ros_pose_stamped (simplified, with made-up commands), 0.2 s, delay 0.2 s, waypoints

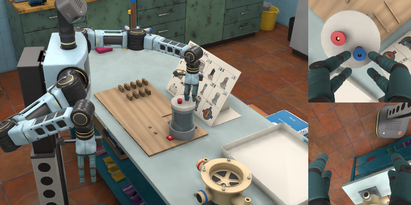R 132 -491 318, 0 0 -100, 0 100 0, 112, tips 19 -66 131, 19 66 131, -19 66 131, -19 -66 131. L 593 79 227, 0 -1 -100, 33 94 -1, 31, tips 18 23 131, 19 -24 131, -19 -23 131, -19 23 131. Base. Camera 248 -1570 1248, 8 84 -53, 100 -10 0
right_pose: {position: {x: 0.1317, y: -0.4907, z: 0.3179}, orientation: {x: 0.000, y: -1.000, z: -0.001, w: 0.001}}
right_gripper: {position: 0.1117}
right_thumb: {thumb_x: 0.0186, thumb_y: -0.0659, thumb_z: 0.1311}
right_index: {index_x: 0.0186, index_y: 0.0657, index_z: 0.1312}
right_middle: {middle_x: -0.0186, middle_y: 0.0657, middle_z: 0.1312}
right_ring: {ring_x: -0.0186, ring_y: -0.0658, ring_z: 0.1312}
left_pose: {position: {x: 0.5928, y: 0.0789, z: 0.2273}, orientation: {x: -0.168, y: -0.986, z: 0.003, w: 0.002}}
left_gripper: {position: 0.0306}
left_thumb: {thumb_x: 0.0182, thumb_y: 0.0232, thumb_z: 0.1311}
left_index: {index_x: 0.0186, index_y: -0.0236, index_z: 0.1309}
left_middle: {middle_x: -0.0186, middle_y: -0.0233, middle_z: 0.1310}
left_ring: {ring_x: -0.0186, ring_y: 0.0231, ring_z: 0.1307}
base: {forward: 0.0000, left: 0.0000, turn_left: 0.000}

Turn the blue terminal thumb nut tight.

right_pose: {position: {x: 0.1319, y: -0.4904, z: 0.3180}, orientation: {x: 0.000, y: -1.000, z: -0.001, w: 0.001}}
right_thumb: {thumb_x: 0.0186, thumb_y: -0.0658, thumb_z: 0.1312}
right_ring: {ring_x: -0.0186, ring_y: -0.0657, ring_z: 0.1312}
left_pose: {position: {x: 0.5917, y: 0.0936, z: 0.2274}, orientation: {x: 0.244, y: -0.970, z: 0.002, w: 0.001}}
left_gripper: {position: 0.0307}
left_thumb: {thumb_x: 0.0182, thumb_y: 0.0234, thumb_z: 0.1303}
left_index: {index_x: 0.0186, index_y: -0.0238, index_z: 0.1309}
left_middle: {middle_x: -0.0186, middle_y: -0.0228, middle_z: 0.1311}
left_ring: {ring_x: -0.0186, ring_y: 0.0216, ring_z: 0.1302}
base: {forward: 0.0003, left: -0.0004, turn_left: -0.001}
